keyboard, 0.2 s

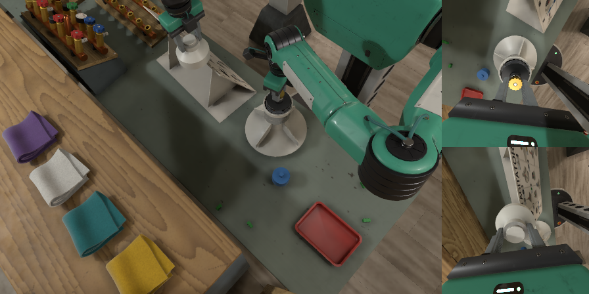R -169 713 635, 1 100 0, 78 -1 63, 51. L 81 813 509, 1 100 0, 55 0 84, 28. Camera 1076, -10 92 39, 99 11 0

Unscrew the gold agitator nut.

R> x10 L> q25 x28
